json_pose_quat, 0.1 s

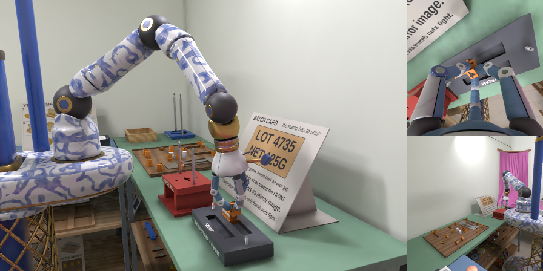R 432 -370 85, 14 3 -99, -86 -49 -13, 15, tips 0 -18 146, 8 5 142, -16 9 146. Base. Camera 98 -1133 422, 31 93 -18, 95 -32 -3
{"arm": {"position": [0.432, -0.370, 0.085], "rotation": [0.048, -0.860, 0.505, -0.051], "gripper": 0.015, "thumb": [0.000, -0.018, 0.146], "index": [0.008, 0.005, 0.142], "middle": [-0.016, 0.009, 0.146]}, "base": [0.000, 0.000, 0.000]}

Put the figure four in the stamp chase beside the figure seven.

{"arm": {"position": [0.432, -0.371, 0.073], "rotation": [0.046, -0.863, 0.500, -0.049], "gripper": 0.000, "thumb": [0.000, -0.009, 0.142], "index": [0.006, 0.004, 0.142], "middle": [-0.009, 0.000, 0.141]}}
